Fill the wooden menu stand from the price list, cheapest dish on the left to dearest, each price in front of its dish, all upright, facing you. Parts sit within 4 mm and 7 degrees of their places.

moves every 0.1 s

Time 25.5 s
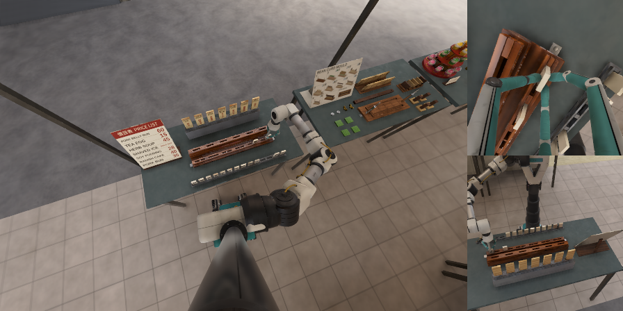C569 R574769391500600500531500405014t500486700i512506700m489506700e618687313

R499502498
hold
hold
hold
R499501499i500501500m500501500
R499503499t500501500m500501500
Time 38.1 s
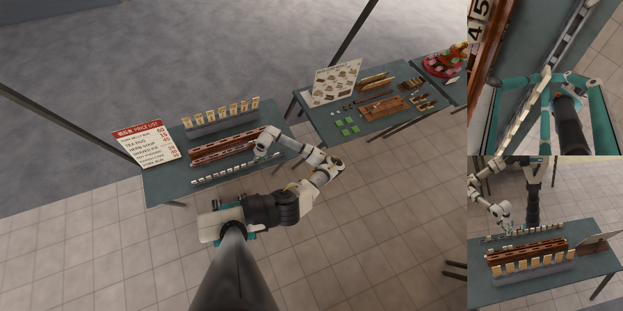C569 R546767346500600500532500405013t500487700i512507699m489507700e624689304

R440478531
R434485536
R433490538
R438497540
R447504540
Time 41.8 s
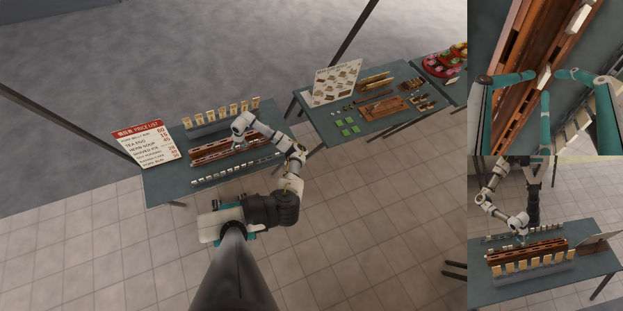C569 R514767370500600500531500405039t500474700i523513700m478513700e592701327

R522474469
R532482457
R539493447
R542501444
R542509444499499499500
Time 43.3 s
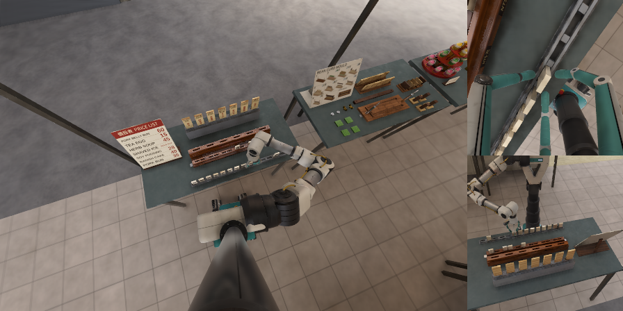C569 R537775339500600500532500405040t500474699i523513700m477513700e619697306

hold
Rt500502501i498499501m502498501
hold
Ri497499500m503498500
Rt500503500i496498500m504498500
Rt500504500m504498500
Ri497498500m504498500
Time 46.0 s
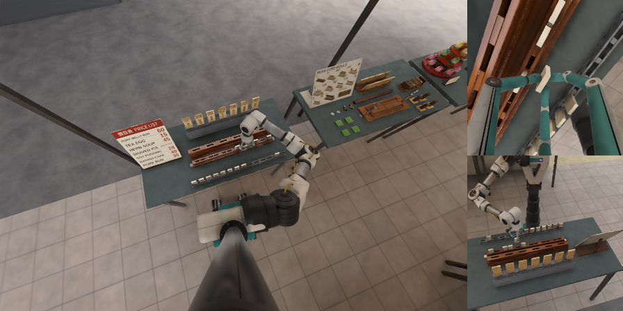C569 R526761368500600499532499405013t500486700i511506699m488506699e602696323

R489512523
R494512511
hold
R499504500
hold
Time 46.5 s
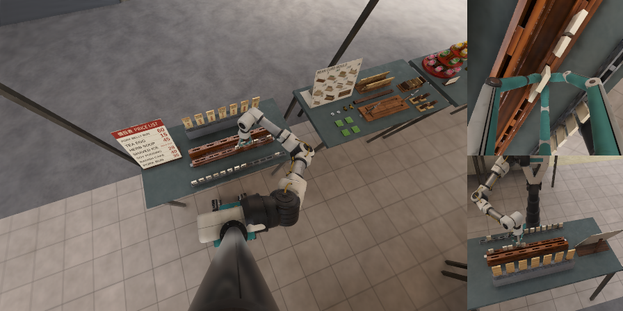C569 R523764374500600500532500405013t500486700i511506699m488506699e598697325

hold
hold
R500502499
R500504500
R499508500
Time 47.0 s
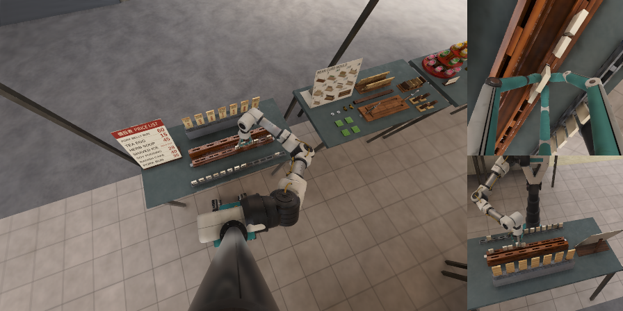C569 R524765374500600500532500405013t500486700i511506699m488506699e598697325

R499511499
R499513498
R500513497
R500510497
hold
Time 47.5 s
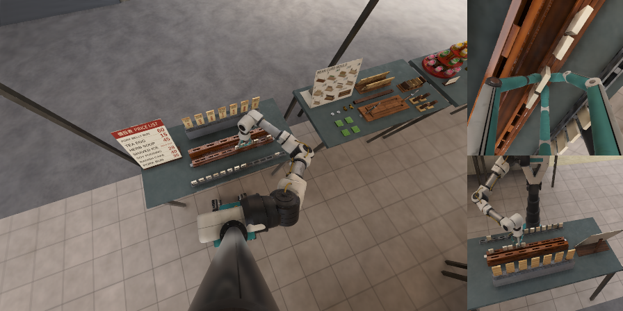C569 R524769374500600500532500405013t500486700i511506699m488506699e598699324

hold
R499501499
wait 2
R499502499t500502499i500501500m500501500
R499503499t500500499i500500501m500499500
Rt500499500i501500500m499500500
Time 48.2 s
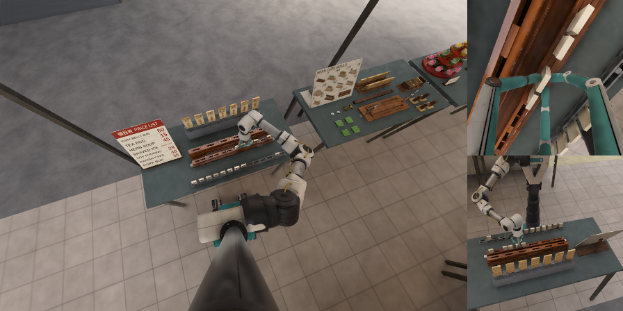C569 R524770374500600500532500405014t500486700i512507700m488507700e598699324

Rt500498501i502500500m498500500
Rt500498500m497501500
R500499499t500497500i503501500m497502500
R500493499t500492500i507504500m493504500
R500484497t500490500i509506500m492505500
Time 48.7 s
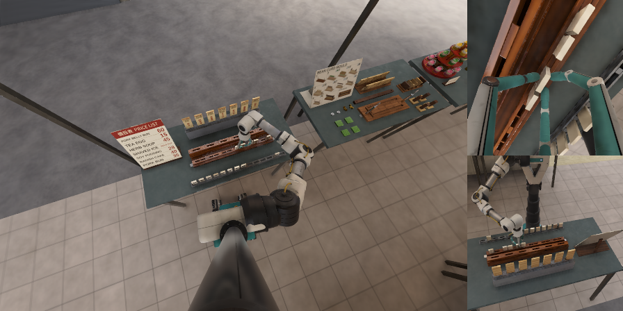C569 R524770374500600500532500405024t500481700i516508700m484509700e598699324

R499475490
R499470480
R500474462m499501500
R500482447
R501493435
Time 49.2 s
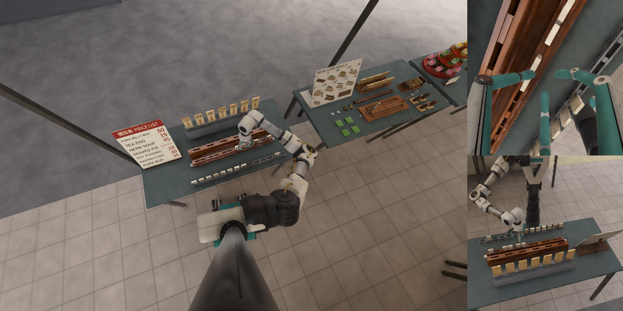C569 R524760365500600501532501405039t500473700i523513700m478513700e602697323

R501501430
R501509429
R501517432
R501527446
R500536462
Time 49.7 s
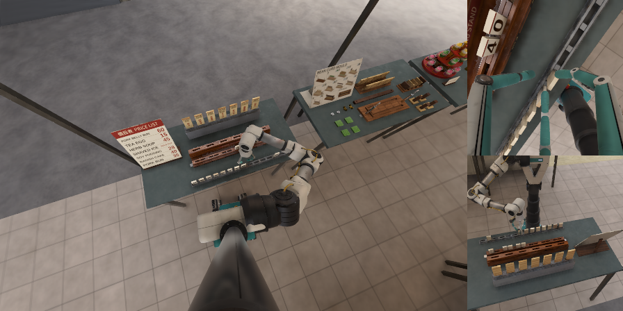C569 R524764340500600501532501405040t500473700i523513700m477513700e609699315

R500536478
R499532489
R499522495
R499512498
hold
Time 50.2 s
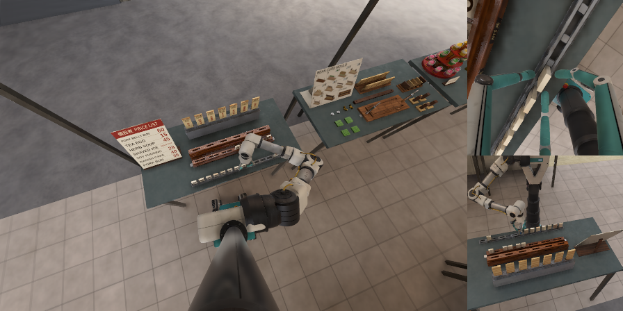C569 R524774335500600500532500405040t500473700i523513700m477513700e609703312

hold
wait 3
Rt500502501i498499501m502499501
hold
Rt500503500i497498500m503499500
Rt500504500i496498500m504498500
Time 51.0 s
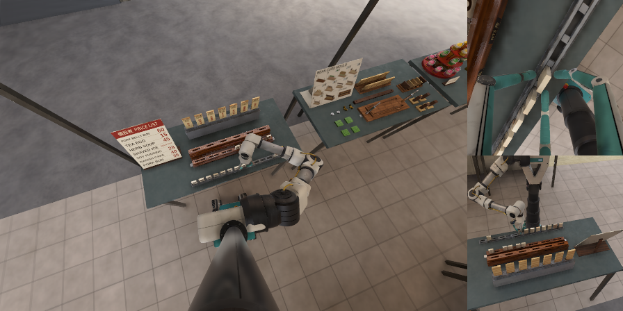C569 R524775335500600500532500405035t500475701i521512701m479512701e610703311

Rt500504500i496498500
Rt500504500i496498500m503498500
Rt500505499i496498499m504498499
Rt500505499i496497499m504498499
Rt500504499i496498499m504498499
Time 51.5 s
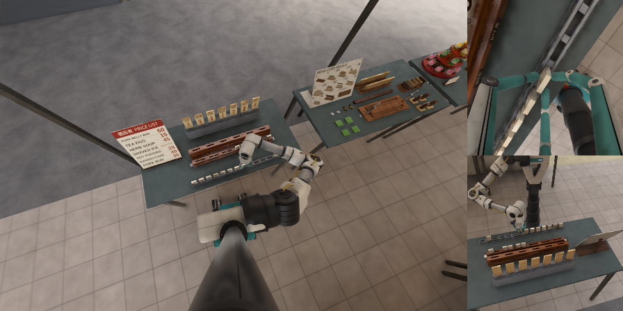C569 R524775335500600500532500405021t500483700i515509700m485509700e610703311

Rt500504500i497498500m503498500
Rt500504500i498499500
Rt500504500
Rt500505499m501499500
Ri498498499m502498499
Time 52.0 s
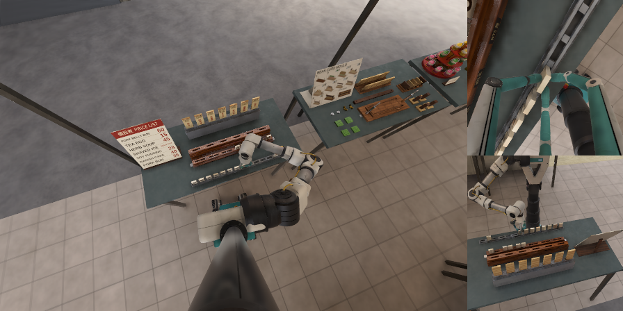C569 R524775335500600500532500405015t500487700i512508700m488508700e610703311

R499499499i498497499m503496499
R499488499i498496499m503495499
R496476500i498495499
R484467507m502495499
R469466515
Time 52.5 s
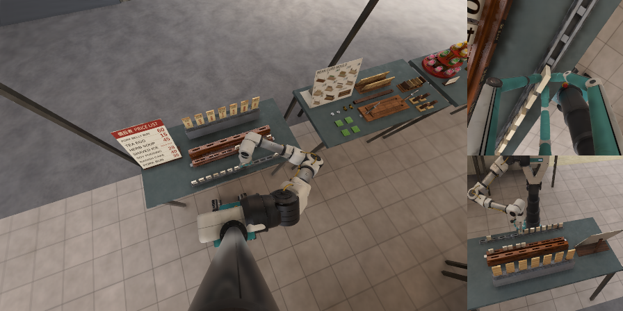C569 R523769336500600500532500405013t500487700i512506700m488507700e609702313

R453471525
R441478531
R434485535e438500540
R433491538e438492540
R439497540
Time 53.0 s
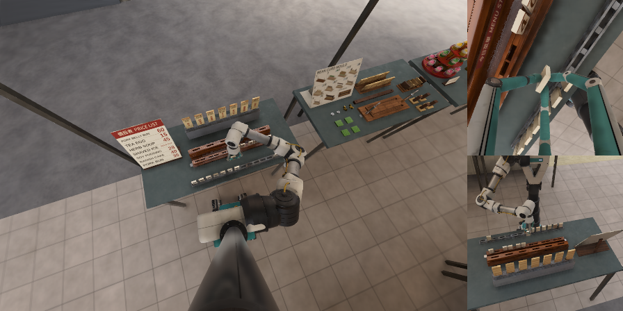C569 R503761347500600500532500405013t500487700i512506700m488506700e588703328

R448503541
R462509536
R476512529
R487510519
hold
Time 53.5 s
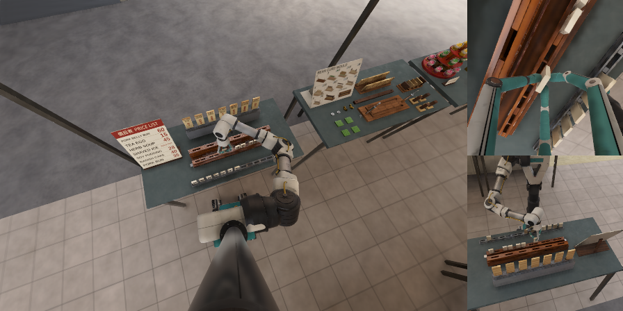C569 R489763360501600499532499405013t500487700i512506700m488506700e573701334

hold
hold
hold
hold
R500503498
R499506498
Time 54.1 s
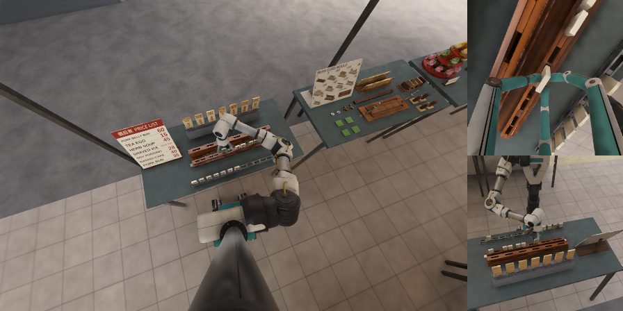C569 R488764362500600500532500405013t500487700i512506700m488506700e573701335

R499510498
R499512499
R499513498
R500513498
R500510498
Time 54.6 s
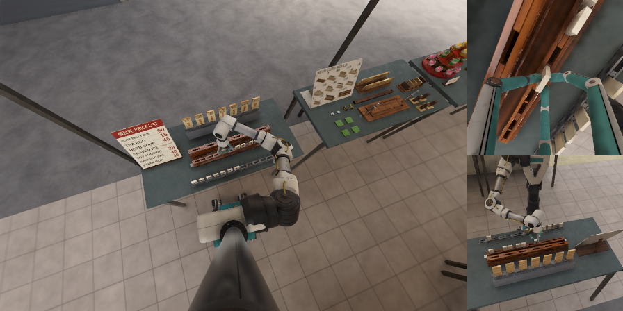C569 R488768361500600500532500405013t500487700i512506700m488506700e573703334

hold
hold
hold
hold
R499502499t500503499i500501500m501500500
R499503499t500501500i500501500m501500500
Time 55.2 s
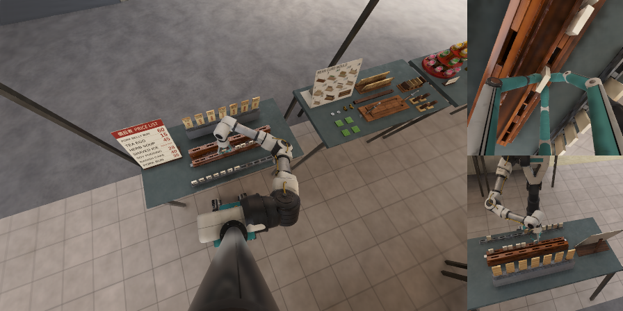C569 R489769361500600500532500405014t500487700i512506700m488506700e573703333

Rt500499500m499500500
Rt500498500i501499500
Rt500498500i502500500m498500500
R499500499t500497500i503501500m497501500
R499493499t500494500i505503500m495503500
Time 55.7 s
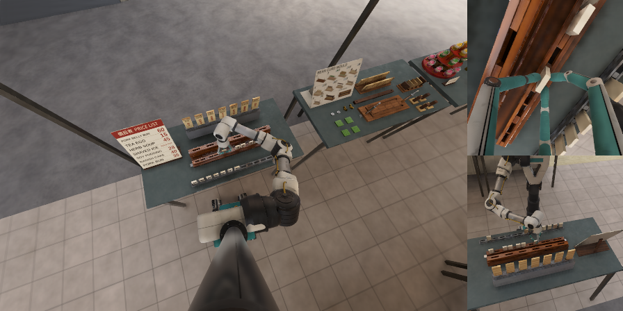C569 R489770361500600500532500405018t500484700i514508700m486507700e573703333

R500485498t500490500i509505500m491505500
R504474492i508505500m492505500
R511469484t500495499
R521473470
R531483457
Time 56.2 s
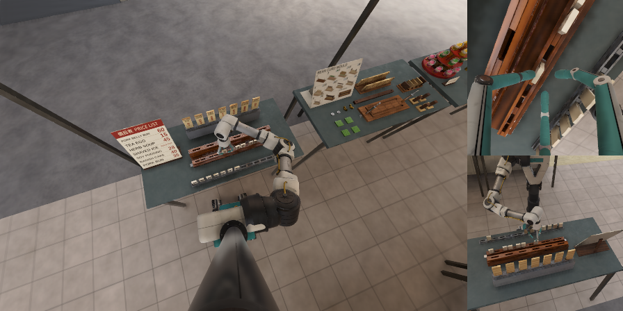C569 R491761358500600501532501405040t500474700i523513700m477513700e576701334

R538493448
R542501444
R542509444
R539518446
R531528456
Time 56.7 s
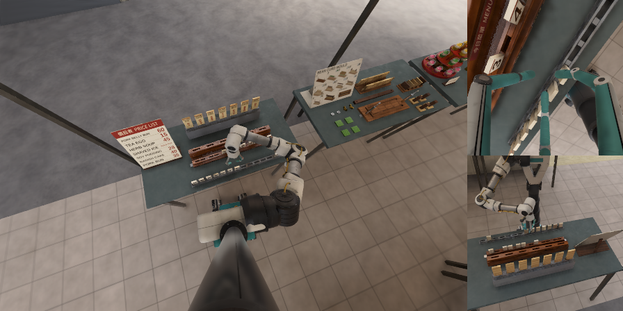C569 R506762338500600501532501405040t500473699i523513700m477513700e593702325

R522536469
R512536482
R505532492
R501522496
hold
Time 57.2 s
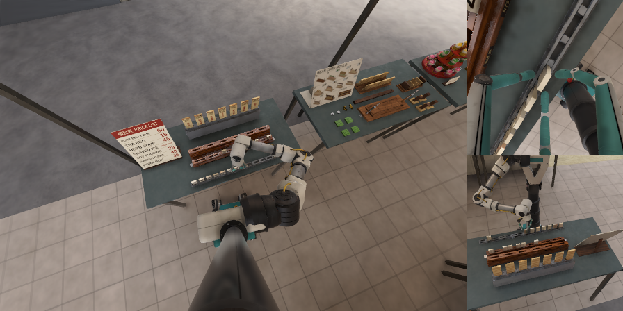C569 R512774331500600500532500405040t500473699i523513700m477513700e599705319

hold
hold
hold
Rt500502501i498499501m503499500
hold
Ri497498500
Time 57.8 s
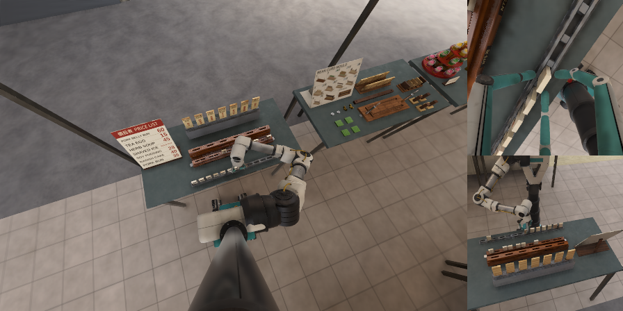C569 R512775330500600500532500405037t500475700i522513701m479512700e599706319

Rt500503500i496498499m503498500
Rt500503500
Rt500503500i497498500m503498500
Rt500503500i497498500m503498500
Rt500504500m503498500
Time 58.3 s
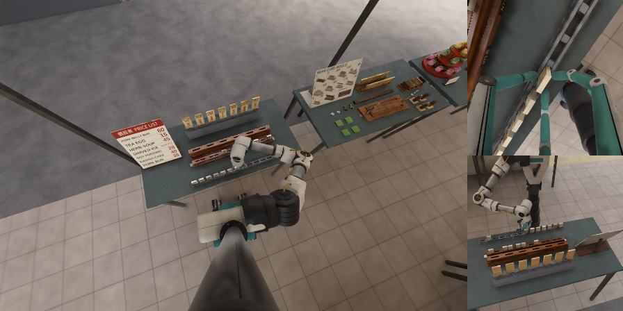C569 R512775330500600500532500405027t500479700i517510700m483510700e599706319

Rt500504500i497498500m503498500
Rt500504500i497498500m504498500
Rt500504500i497498500m504498500
Rt500505499i497498499
Rt500505499i498499500
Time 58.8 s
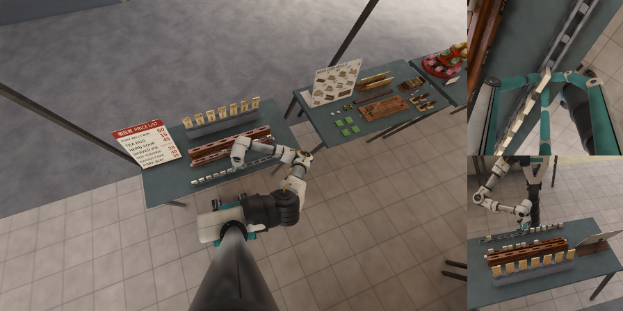C569 R512775330500600500532500405016t500486700i513507700m488507700e599706319

Rt500505499
R499498499t500505499i498499500m501499499
R499488499i497497499
R498476501i497496499m500497499
R496469509i497495499m500496499
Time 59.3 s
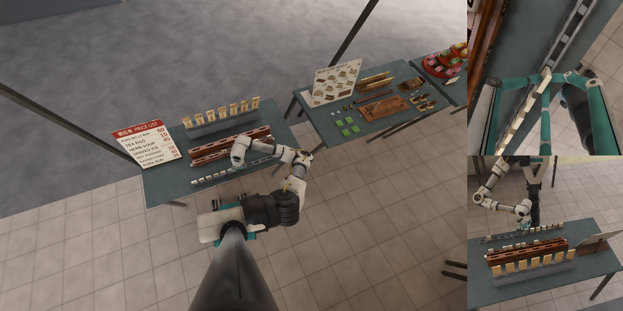C569 R512772331500600500532500405014t500488700i512508700m488508700e599705319

R492469519m501495499
R485475536i499495499m502496499
R479482551
R474486561
R473489565
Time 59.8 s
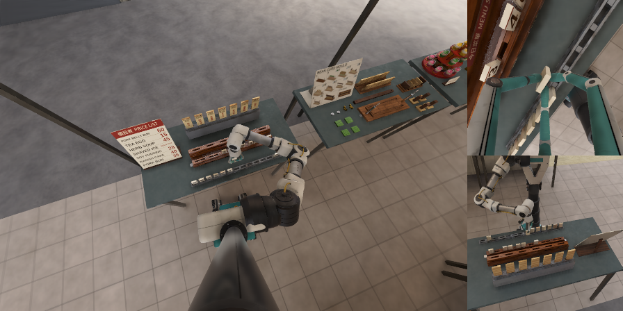C569 R506762344500600500532500405014t500487700i512506700m488506699e592701327

R474492562
R477497554
R483505539
R489512524
R495513511
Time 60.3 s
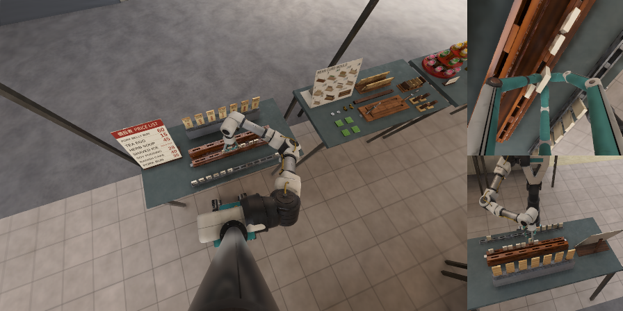C569 R499762364500600499532499405014t500487700i512506700m488506699e582699333

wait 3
R499501499
hold
hold
R500502499
R500505499500499500500
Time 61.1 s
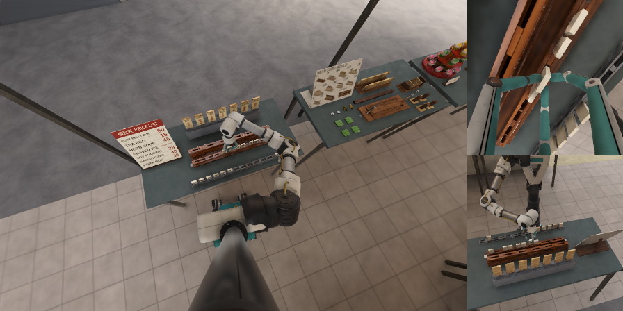C569 R498764365500600500532500405014t500487700i512506700m488506699e581699333

R500508499
R500511498
R500513498
R499513498
R499510498
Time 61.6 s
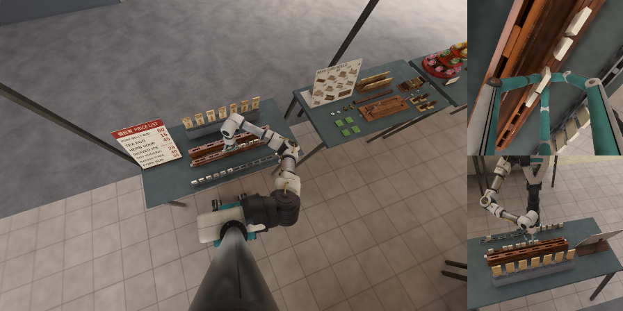C569 R499768365500600500533500406014t500487700i512506700m488506699e581701332

hold
hold
hold
hold
R499502499t500502499i500500499m501500500
R499503499t500500501i500500501m501500500
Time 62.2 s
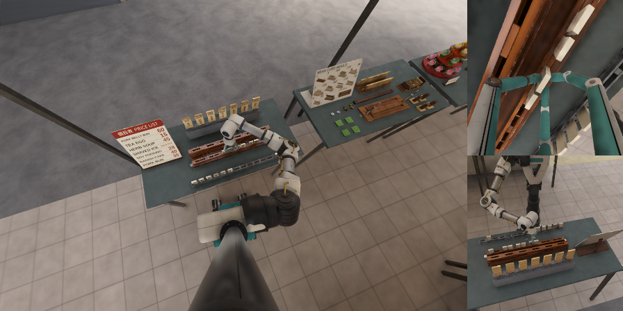C569 R499769365500600500533500406014t500487700i512507700m488507700e581701332

Rt500499500i501500500m499500500
Rt500498500i501500500m498500500
Rt500498500i502501500m497501500
R500500499t500497500i503501500m497501500
R500493499t500492500i507504500m493504500
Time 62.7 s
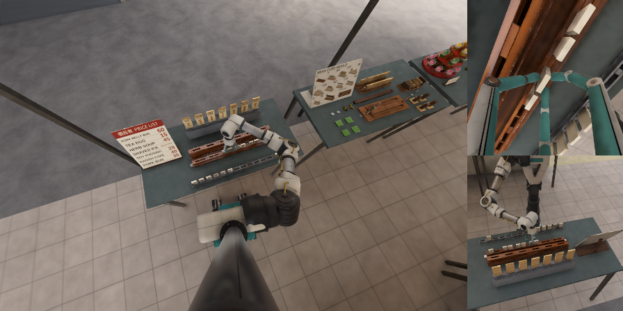C569 R499770365500600500533500406021t500483701i515508700m485508700e581701332

R500485497t500489499i509505499m491506500
R499475490t500492499m493504500
R499470480m497502500
R499474463i501501500
R500482447
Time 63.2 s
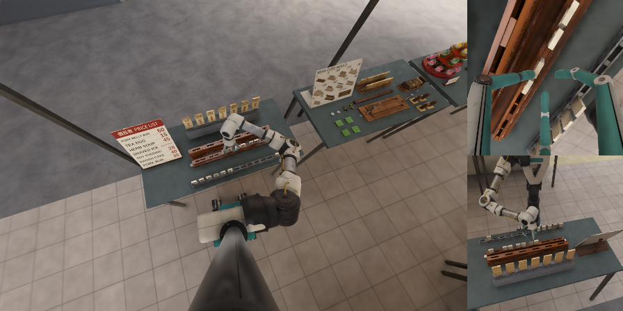C569 R499761359500600500533500406040t500473700i523513699m477513700e583699332

R501493435
R501501429
R501509429
R501517432
R500527446
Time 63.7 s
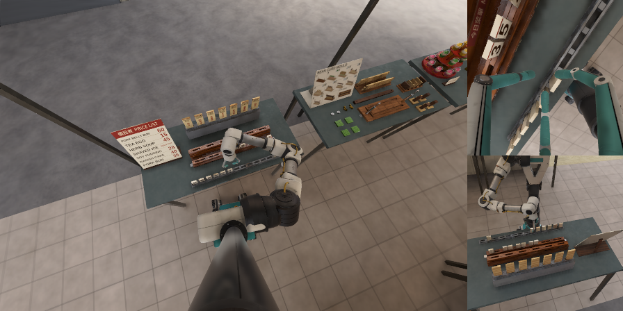C569 R499762333500600501533501406040t500473700i523513699m477513700e586704328

R500536462
R500537478
R499532490
R500522495
hold
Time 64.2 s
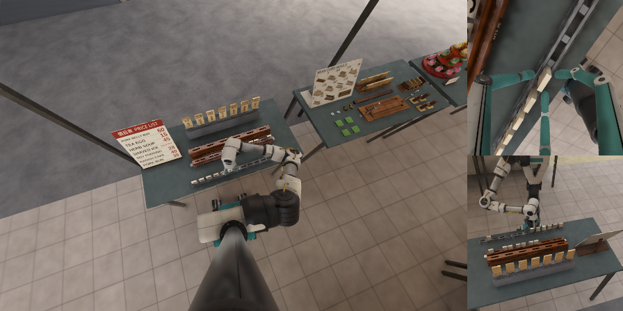C569 R499774326500600500533500406040t500473700i523513699m477513700e587710323

hold
R499502499
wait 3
Rt500502501i498499501m502499501
hold
Rt500502501m503499501
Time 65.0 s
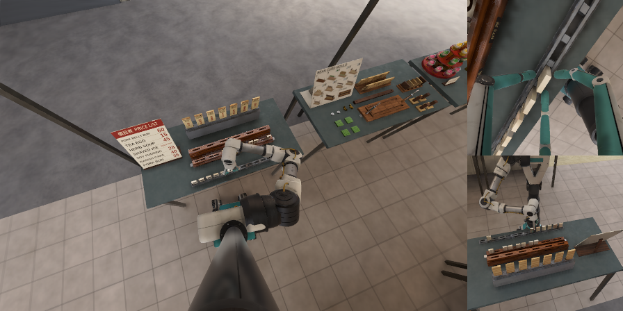C569 R499775326500600500533500406036t500475701i521512700m479512701e587710323

Rt500503500i497498500m504498500
Rt500504500i497498500m504498500
Rt500504500i497498500m504497499
Rt500504500i496498500m504497499
Rt500504499m504497499
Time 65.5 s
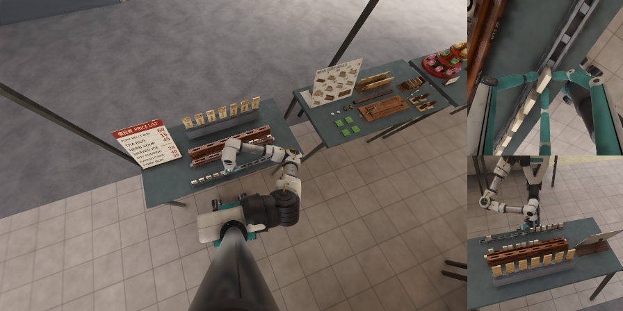C569 R499775326500600500533500406024t500481701i516509700m485508700e587710323

Rt500505499i496498499m504498499
Rt500504499i496498499
Rt500504500m502499500
Rt500503500
Rt500504500i499499500
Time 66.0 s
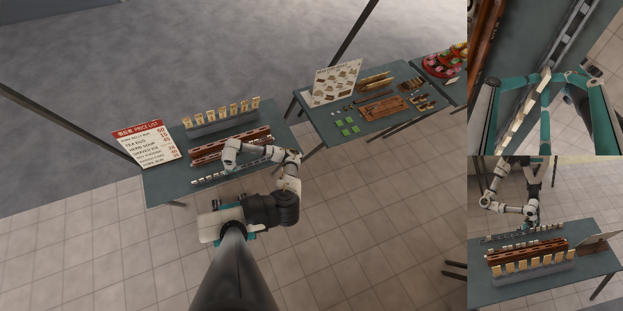C569 R499775326500600500533500406015t500486700i512508699m488507700e587710323

Rt500505499i498499500
R499499499i498498500m501499500
R499489499i498497500m502498499
R499477500i498496500m502497499
R496469507i499495499m503496498
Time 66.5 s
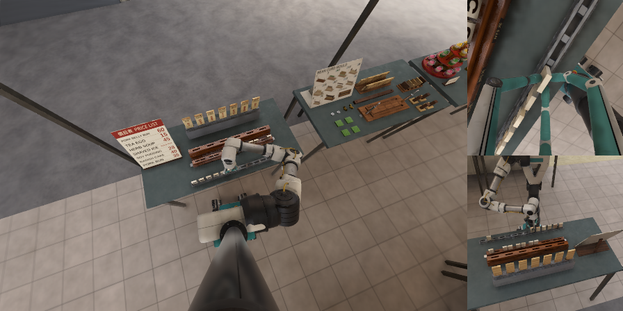C569 R499771326500600500533500406014t500488700i512507700m489507700e587709324

R492468515i498495499m502496499
R480476523i499496499m502495499e482483520
R467484527e469484524
R451491525e454488524
R439494521
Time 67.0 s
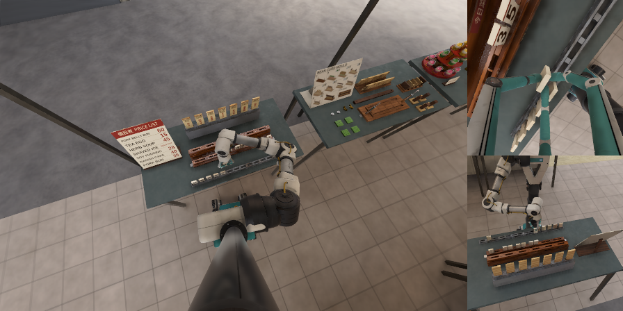C569 R489763335500600500533500406013t500487700i512506700m489506699e578704331

R431494516
R428494512
R427494511
R427494510
R427495509
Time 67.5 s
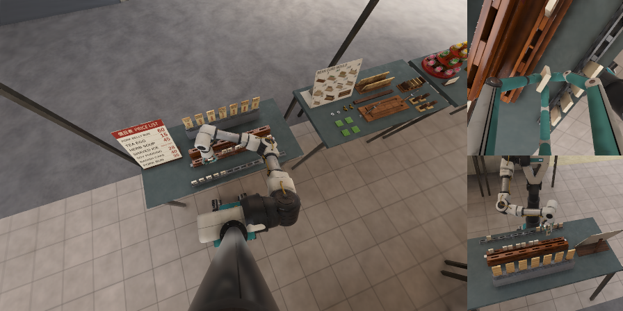C569 R462761341501600499533499406013t500487700i512506700m489506699e552703337

R428496508
R433499507501501501500
R442503506
R458510505
R475515503
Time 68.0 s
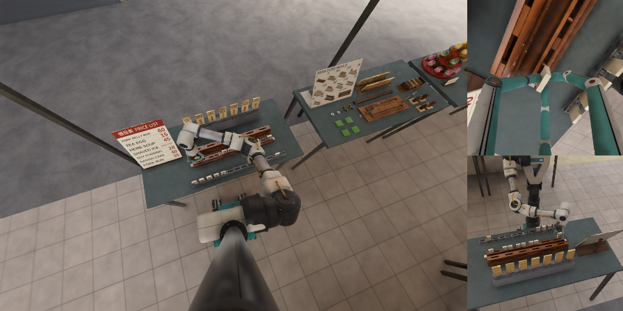C569 R440762344500600500532500405013t500487700i512506700m489506699e529698336

R488514501
hold
R498504499
hold
hold
R500503499
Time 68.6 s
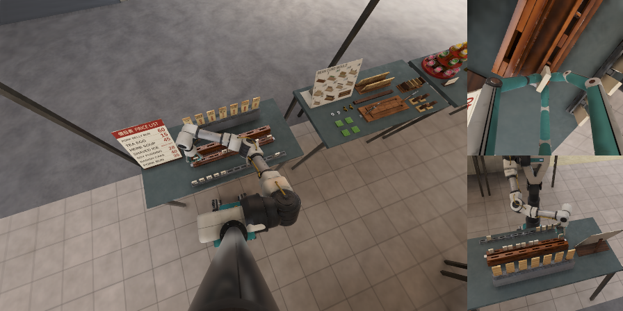C569 R438764344500600500532500405013t500487700i512506700m489506699e527699335

R501505498
R501509498
R500511498
R499513499
R499513499
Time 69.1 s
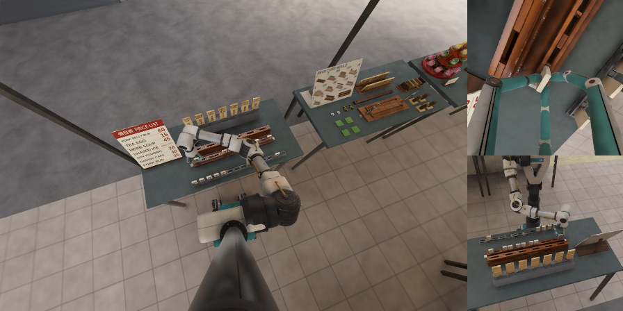C569 R438767344500600500532500405013t500487700i512506700m489506699e527700334

R499510499
hold
R499503498500499500500
hold
hold
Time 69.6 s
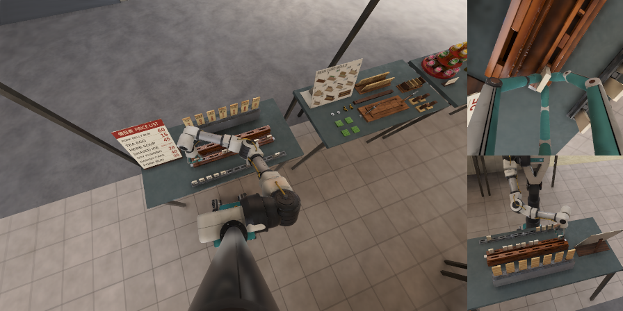C569 R438769344500600500533500405013t500487700i512506700m489506699e527701334

hold
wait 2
R499502499t500502499i499500499m500501500
R499503499t500500501i500500501m501500500
Rt500499500i501500500m499500500
R500503499t500498500i502500500m498500500
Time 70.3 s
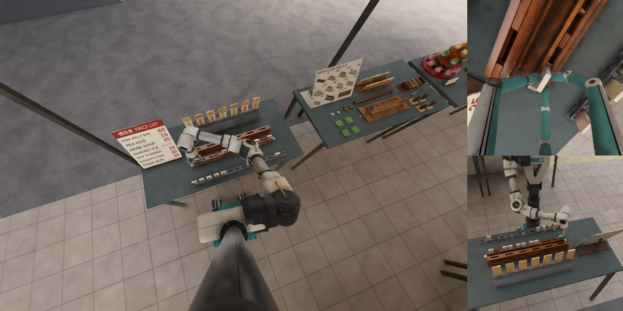C569 R438770344500600500533500406015t500486701i513507701m489507700e527701334

Rt500498500i503501500m497501500
R500500499t500497500m497501500
R499493499t500493500i506504500m493504500
R500485498t500490499i509506499m491505500e499497502
R501476492i507505499
